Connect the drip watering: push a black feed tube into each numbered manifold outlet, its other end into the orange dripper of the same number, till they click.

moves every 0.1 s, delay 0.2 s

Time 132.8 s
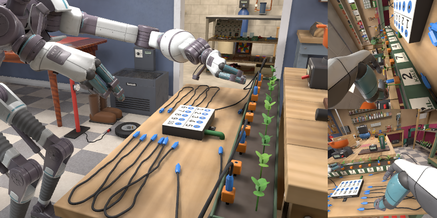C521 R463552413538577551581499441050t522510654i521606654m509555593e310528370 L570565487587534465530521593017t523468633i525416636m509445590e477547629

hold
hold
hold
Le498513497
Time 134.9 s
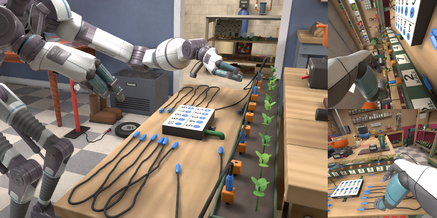C521 R463552413538577551581499441050t522510654i521606654m509555593e310528370 L567564488587534465530521593017t524468633i525415636m509446593e468574623

L499509507494493514500t496510513i497492511
L500507505493492515500t498509514i497490515
L499505504493492515500t501509511i499490511
L499504505493492515500t503509506i500490506
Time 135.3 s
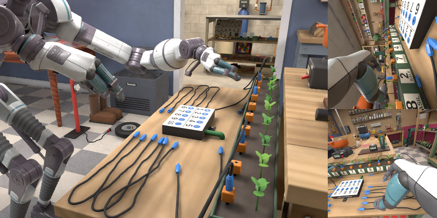C521 R463552413538577551581499441050t522510654i521606654m509555593e310528370 L566566495584543468520530593036t521480642i523403643m509446593e464579626

L500503504493492515500t502509503i500491502
L500504503493492515500t502512501i500490500
L500504503493492515500t501512500i500491500
L500504504493492515500t498508500
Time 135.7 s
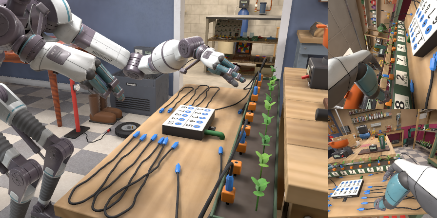C521 R463552413538577551581499441050t522510654i521606654m509555593e310528370 L566569497576558472501543590055t523493653i521389655m509446593e462585621

L500504504493492515500
L500504503493492515500
L500503503493492515500
L499504502493492515500
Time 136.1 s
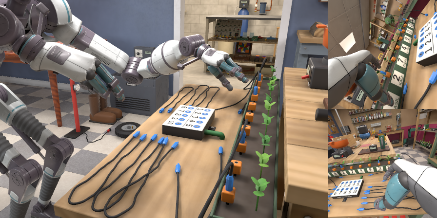C521 R463552413538577551581499441050t522510654i521606654m509555593e310528370 L565571499564572473480550584071t522504653i521380655m509446593e460589616

L500504503494492515500
L500504503494492515500
L500503503493492515500
L500504503493492515500
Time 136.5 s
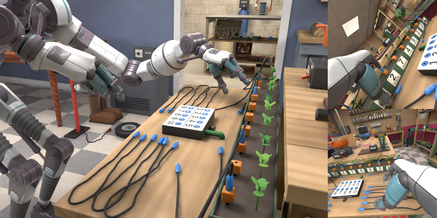C521 R463552413538577551581499441050t522510654i521606654m509555593e310528370 L564573500549582471459551575071t522504653i521380655m509446593e459592611

L500504503493492515500
L500504503493492515500
L499505503493492515500
L499505502493493515500
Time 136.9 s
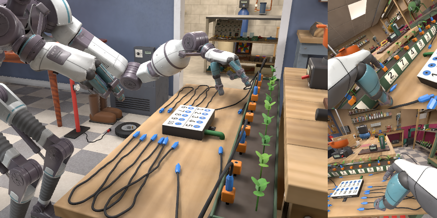C521 R463552413538577551581499441050t522510654i521606654m509555593e310528370 L564575501533588467439547564071t522504653i521380655m509446593e459594607

L500505503494493515500
L500505503494492515500
L500505503493492515500
L500505502493492515500
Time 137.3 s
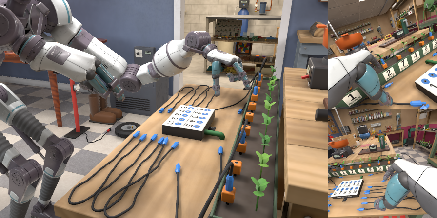C521 R463552413538577551581499441050t522510654i521606654m509555593e310528370 L563577502517590460423537552071t522504653i521380655m509446593e459595603

L500505503493492514500
L499506502493492515500
L499507503494492515500
L500507503494492515500
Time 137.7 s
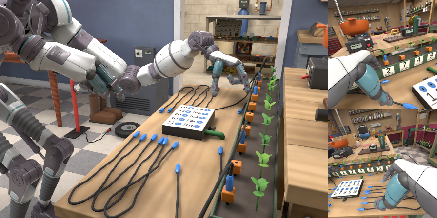C521 R463552413538577551581499441050t522510654i521606654m509555593e310528370 L562579503502588452411523539071t522504653i521380655m509446593e458597599

L500508503493493515500
L499509502493493514500
L499513502496495510500
L499516502498497506500
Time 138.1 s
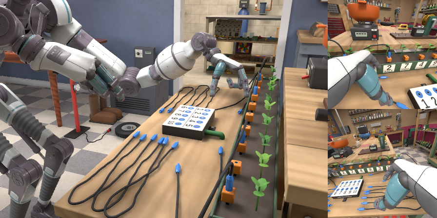C521 R463552413538577551581499441050t522510654i521606654m509555593e310528370 L561582504488581442404505527071t522504653i521380655m509446593e457598595

L500511502
L500504501
hold
hold
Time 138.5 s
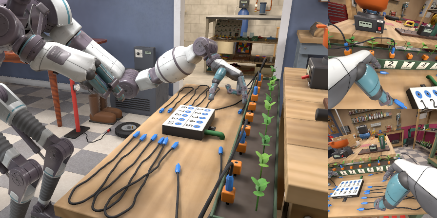C521 R463552413538577551581499441050t522510654i521606654m509555593e310528370 L560588504483577438402496522071t522504653i521380655m509446593e455600594

hold
hold
hold
L500499500
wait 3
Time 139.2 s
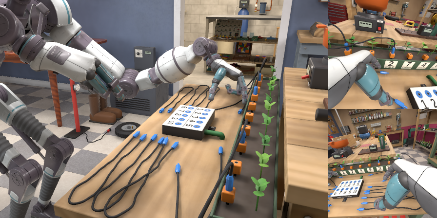C521 R463552413538577551581499441050t522510654i521606654m509555593e310528370 L560588504483577438402496522071t522504653i521380655m509446593e455600594

L500491494t500497500i500504500
L499484488500499500500t500494500i500507500
L497488485500494500500t500491500i500509500
L496500486500488500500t500490500i500510500
L497506489500485500500t499496500i500505500
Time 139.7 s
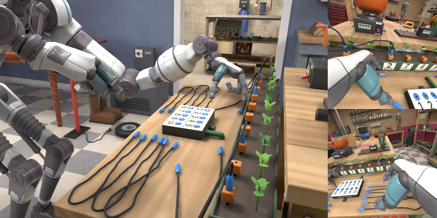C521 R463552413538577551581499441050t522510654i521606654m509555593e310528370 L560584502484577438402496521066t522501654i521384655m509446593e457599593

L498506491500485500500t500497500i500503500
L498509491500489500500t500499500i500502500
L498513492500493500500t500492500i501509500m500500498
L499509494t500499500i500501500m500500501
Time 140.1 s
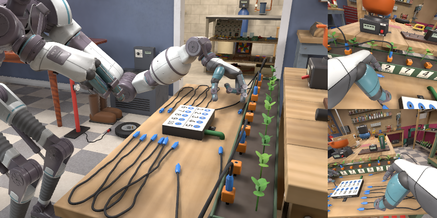C521 R463552413538577551581499441050t522510654i521606654m509555593e310528370 L560585497496576436400496502054t521493654i521393655m509446593e453603588

Lt500497500i500502500m500500501
Lt500502500i500496500
hold
L500501499
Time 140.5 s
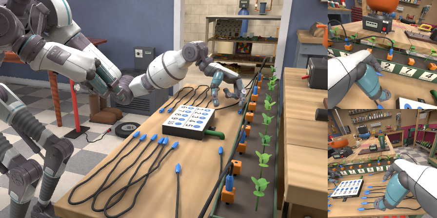C521 R463552413538577551581499441050t522510654i521606654m509555593e310528370 L559588495500576435400496495048t522489654i522396655m509446593e450605586

L499503492
L499506485
L499509487
L500511493
L500510499
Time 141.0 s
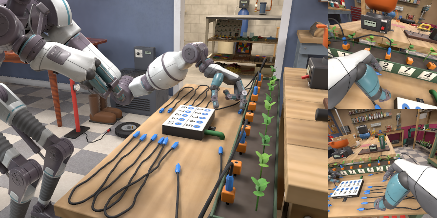C521 R463552413538577551581499441050t522510654i521606654m509555593e310528370 L559590491500576436400496496050t522490654i522394655m509446593e450606584

L500509501
L498505505500502500500
L496501509500505500500
L495500514500509500500i499500500
